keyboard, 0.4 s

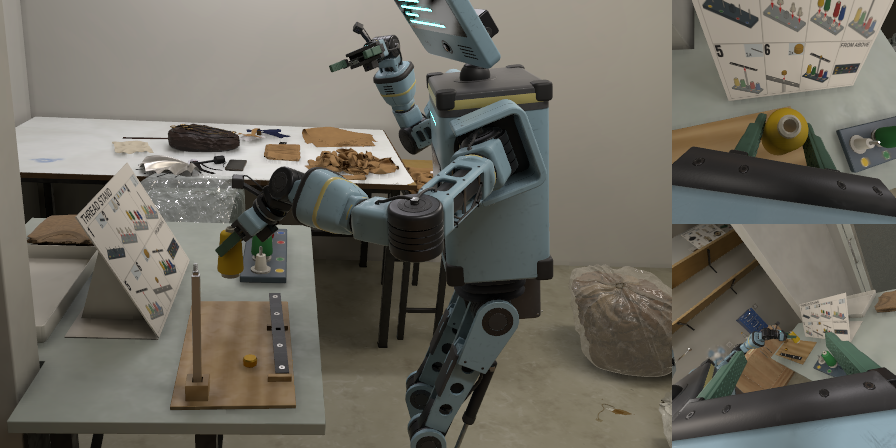R 50 214 1988, -52 13 -84, -74 41 53, 110. L -202 550 1395, -64 73 23, 34 0 94, 48. Base. Camera 724, 2 33 94, 100 -5 0

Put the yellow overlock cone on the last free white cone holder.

L> d15 r1 w78 e16 x10
